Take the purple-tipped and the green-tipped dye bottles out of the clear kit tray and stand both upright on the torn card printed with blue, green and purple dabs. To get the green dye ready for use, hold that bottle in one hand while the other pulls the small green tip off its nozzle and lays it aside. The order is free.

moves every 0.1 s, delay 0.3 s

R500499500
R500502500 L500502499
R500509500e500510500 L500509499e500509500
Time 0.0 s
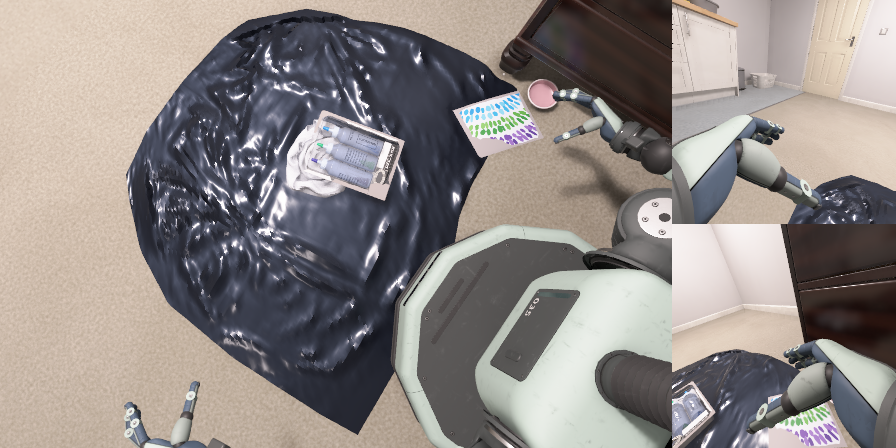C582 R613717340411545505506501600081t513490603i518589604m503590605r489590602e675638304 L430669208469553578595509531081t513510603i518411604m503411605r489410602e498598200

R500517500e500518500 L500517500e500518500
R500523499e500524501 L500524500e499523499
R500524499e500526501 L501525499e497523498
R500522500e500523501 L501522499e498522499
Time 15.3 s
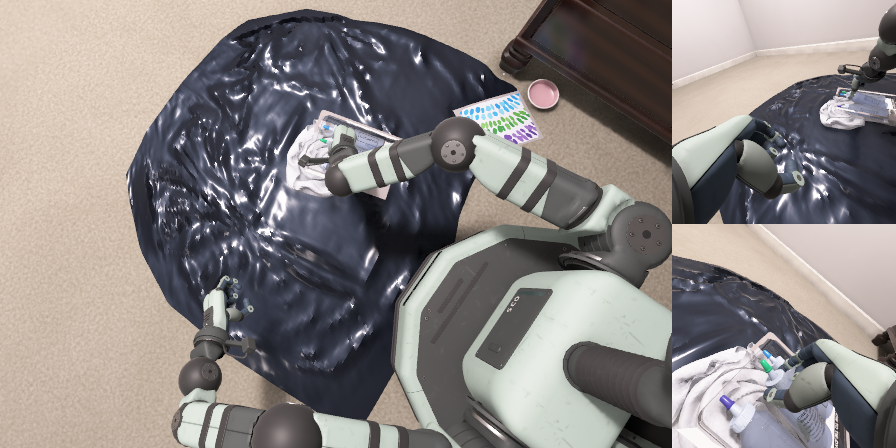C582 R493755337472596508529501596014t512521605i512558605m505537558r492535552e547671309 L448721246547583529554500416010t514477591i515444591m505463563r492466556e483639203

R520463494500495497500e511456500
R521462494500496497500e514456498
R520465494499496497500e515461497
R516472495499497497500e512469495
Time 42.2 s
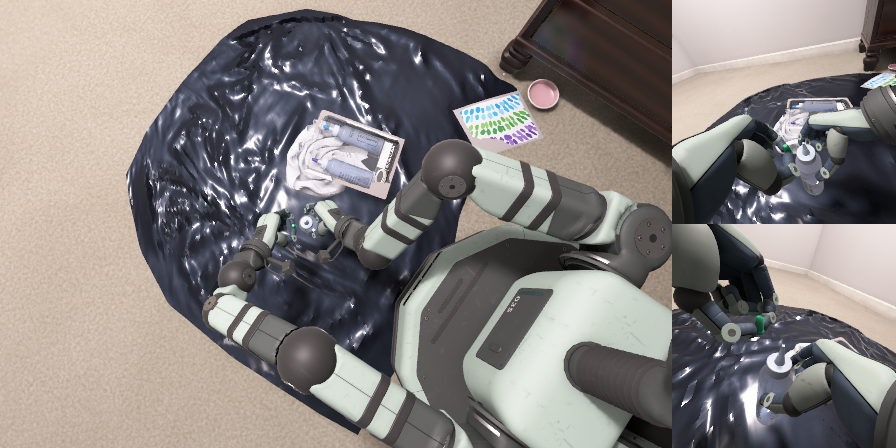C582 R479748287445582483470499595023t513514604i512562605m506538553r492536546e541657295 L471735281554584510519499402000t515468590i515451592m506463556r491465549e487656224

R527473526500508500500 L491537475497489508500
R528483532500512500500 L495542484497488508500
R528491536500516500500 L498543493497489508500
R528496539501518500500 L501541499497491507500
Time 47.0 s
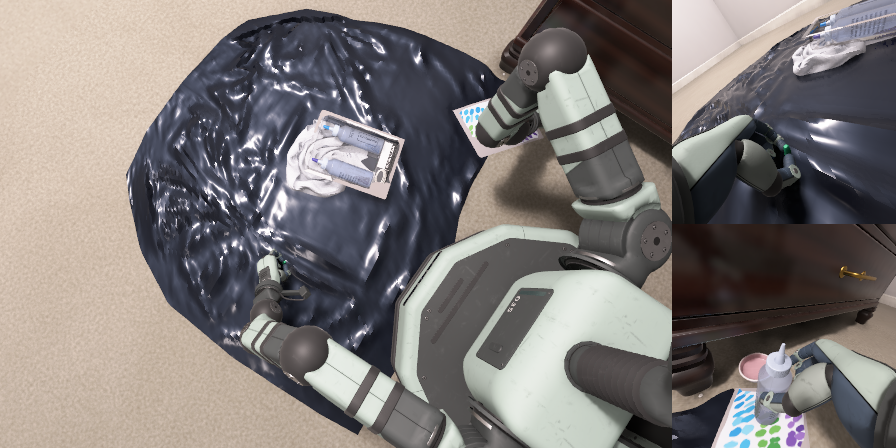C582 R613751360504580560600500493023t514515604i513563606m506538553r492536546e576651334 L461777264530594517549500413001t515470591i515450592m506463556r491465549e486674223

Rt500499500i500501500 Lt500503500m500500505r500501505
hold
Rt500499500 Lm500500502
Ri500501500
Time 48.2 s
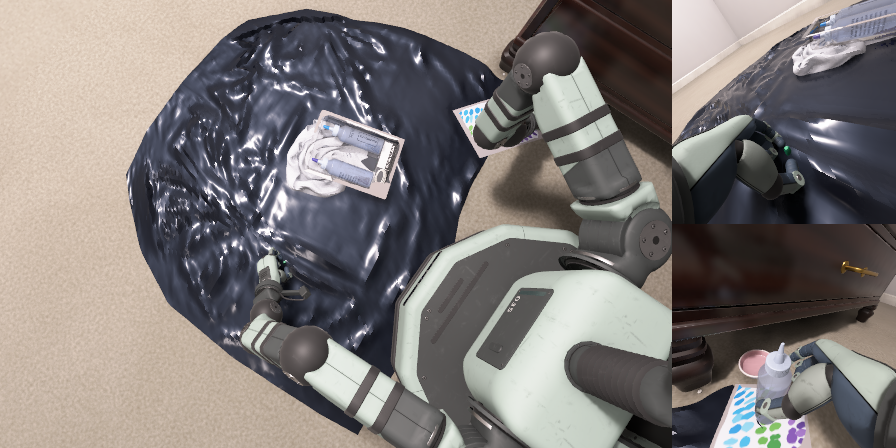C582 R612753360504580560600501493037t513505605i513573606m506536559r492535551e576653335 L461777264530594517549500413011t515477591i514444592m506464562r491466556e486675223

Rr500500501
Rr500500501
hold
R500499499 L500499500
R500496496 L500495500
R500491492 L500489500
R499484488 L499481498
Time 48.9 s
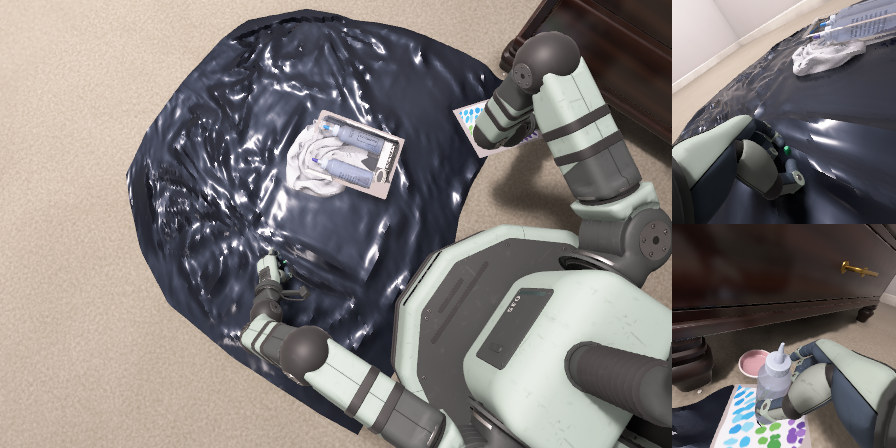C582 R612753360504580560600501493037t513505604i513574606m505536562r492534555e576653335 L461777264530594517549500413011t515477591i514444592m506464562r491466556e486674223

R497478486499499501500e504480496 L498473494
R494471486498497501500e507471494 L496464489
R491466488498495501500 L494458484e501465497
R484467492496491502500 L493453480e502462494
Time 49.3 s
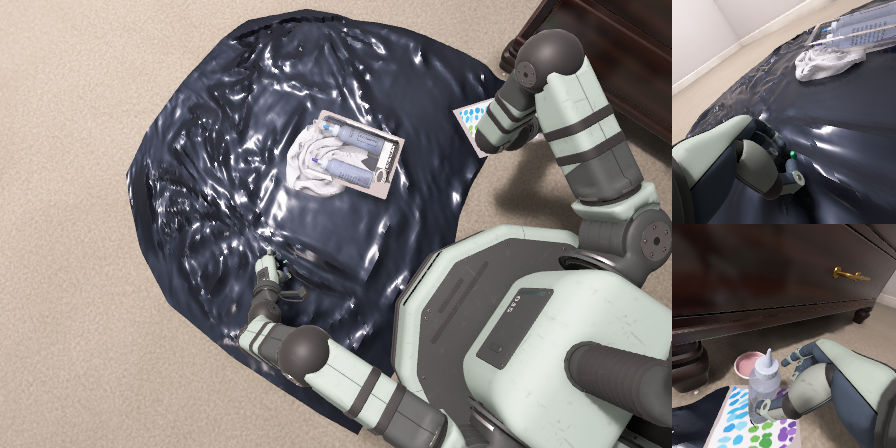C582 R612748356503580560600501493037t513505604i513574606m505536562r492534555e575650334 L461771263530594517549500413011t515477591i514444592m506464562r491466556e486670224

R477473494495488504500 L492451478e503463492
R469483494494487504500 L492452478
R464492494493485504500t500502500i500501500 L493458479
R461498494493484505500t500503500i500497500 L494467483
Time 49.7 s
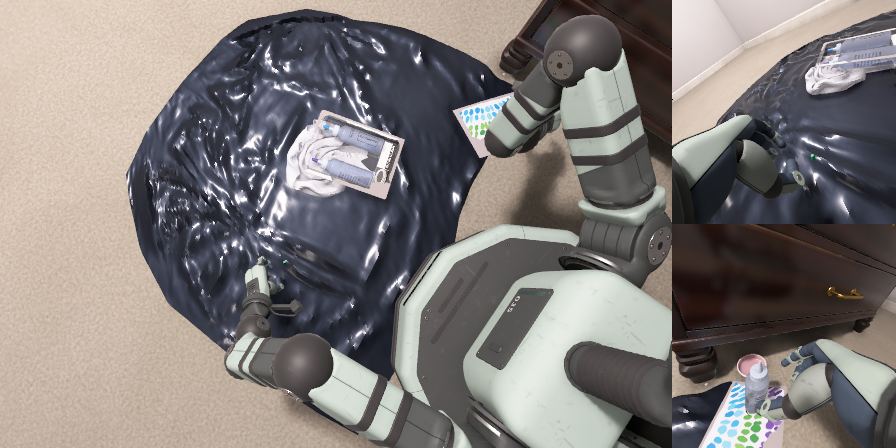C582 R606735352495583556600504504037t513505604i513574606m505536562r492534555e579635329 L458753256529594517550500413011t515477591i514444592m506464562r491466556e486655223

R459501494493484505500 L496477489
R457503494493484505500 L498488495
R456505494492484505500t500504500 L499496498
R455507494492484505500t500510499i500493499m500500499r500500498
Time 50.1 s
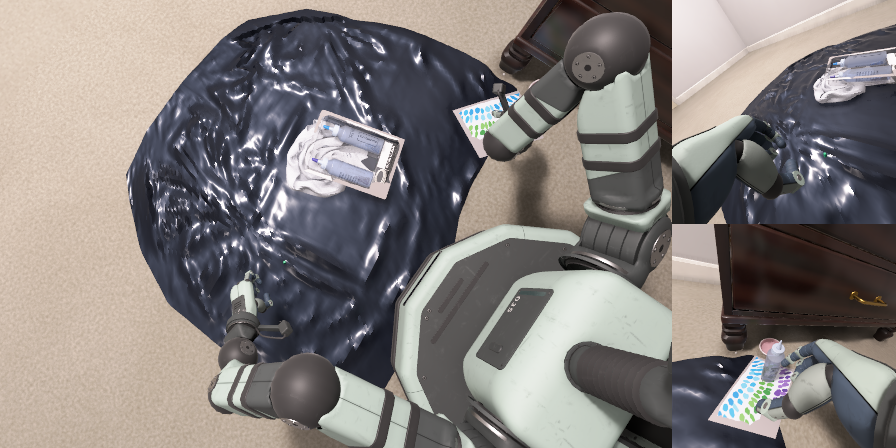C582 R590732348478587544596512525035t513507604i513572606m505536562r492534555e581626324 L455736248529594517549500413011t515477591i514444592m506463562r491466556e488641218

R454508493493484505500t500501500i500499500m500500501r499500500
R454509493493484505500t500501500i500499500r500500501
R453509493492484505500t500497500r500500501
R453509493492484505500
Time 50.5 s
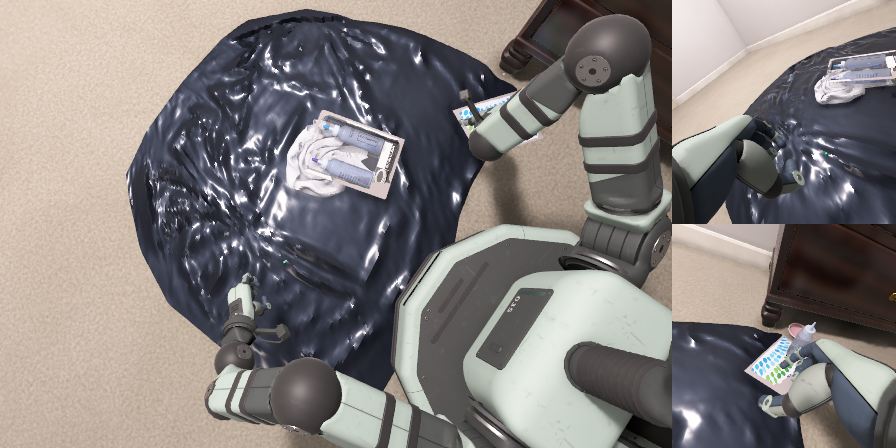C582 R570734345463589527586522546026t513513604i513567605m506536561r492534554e580624322 L455734247530594517549500413011t515477591i514444592m506464562r491466556e488639217

R453509494493484505500
R453509494493484505500
R453509493492484505500t500502501i500499500
R453509493492483505500t500503500i500498499
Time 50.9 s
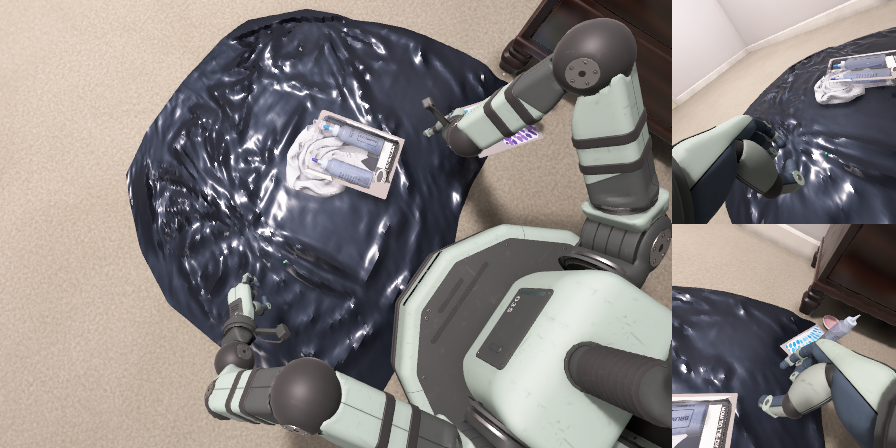C582 R549738341453588507571533562029t513511604i513568606m505536563r492534555e578626323 L455734247530594517549500413011t515477591i514444592m506463562r491466556e488639217

R453508493492483506500t501510499i501491499m500500498r500500499
R452509494492484506500t500501500i500498500m499500500r500499500
R452509494493484505500r500500501
R453510493493485505500m500500501r500500501
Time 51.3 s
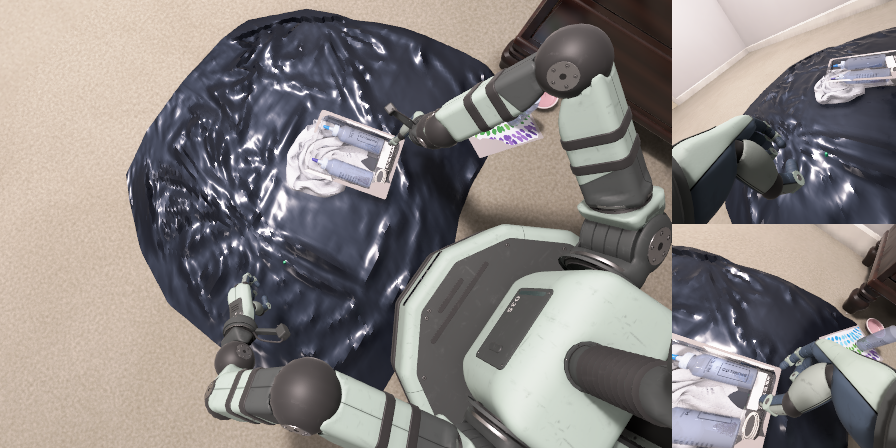C582 R528742338448584484552545573026t513513604i513566605m505536563r492534555e574631324 L455735247530594517549500413011t515477591i514444592m506464562r491466556e488639217

R455511493493486505500
R458514494495488504500
R462516495496491503500t500502500i500499500
R470516495497494502500t500505499i500496499m500500499r500500499
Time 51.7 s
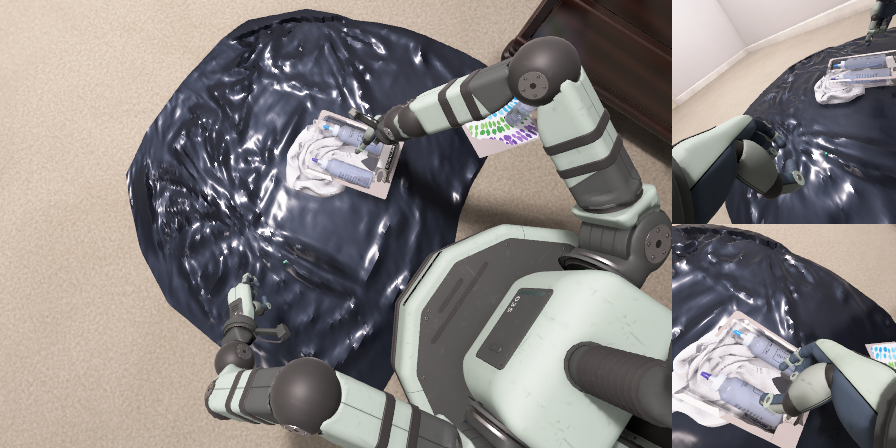C582 R507746334448577463531557576024t513514605i513565605m505536563r492534556e568639325 L455735247530594517549500413011t515477591i514444592m506463562r491466556e488639217

R479513496498497502500t500502500i500499500m500501500
R488508498
R495504499
R498501500500500500500t500499500
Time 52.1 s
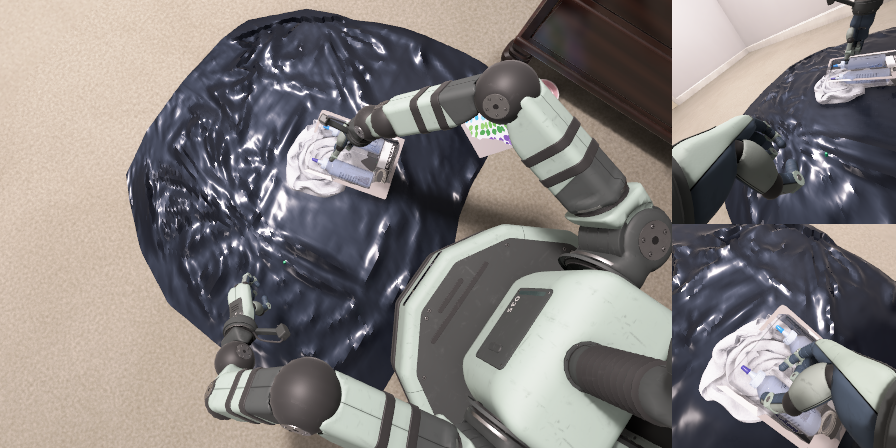C582 R492753331451573453519562576021t513516604i513563605m505536562r492534556e560650322 L455735247530594517549500413011t515477591i514444592m506464562r491466556e488639217

Rm500499500
hold
hold
R501499500
